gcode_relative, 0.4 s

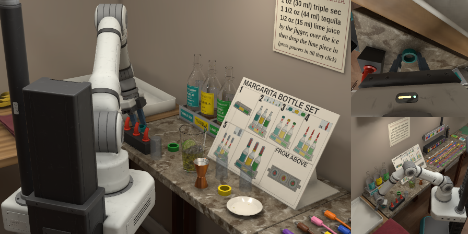R 619 116 16, -4 -30 -95, 99 -13 0, 40. Base. Camera -1195 -640 865, 88 30 -38, 32 -95 0

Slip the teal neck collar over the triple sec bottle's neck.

G91 G1 X9.9 Y-13.4 Z38.4 A0.4 B1.1 C3.5 S35.2
